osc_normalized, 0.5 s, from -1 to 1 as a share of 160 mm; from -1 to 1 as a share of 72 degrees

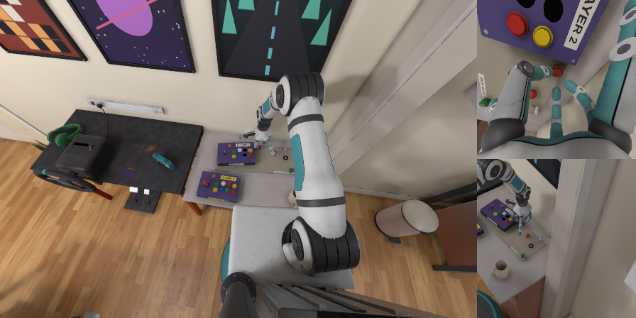R 625 101 58, 0 0 -100, 87 -50 0, 31, tips 0 -24 146, 113 -36 129, 14 19 146, -14 19 147, -113 -36 129. Camera 9 191 971, 48 3 -87, 6 -100 0

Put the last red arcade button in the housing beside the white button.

[0.003, -0.005, -0.177, 0.000, 0.000, 0.000, 0.64, 0.000, 0.014, -0.001, 0.000, 0.000, 0.000, -0.004, -0.013, -0.001, 0.012, -0.014, 0.001, 0.000, 0.000, 0.000]
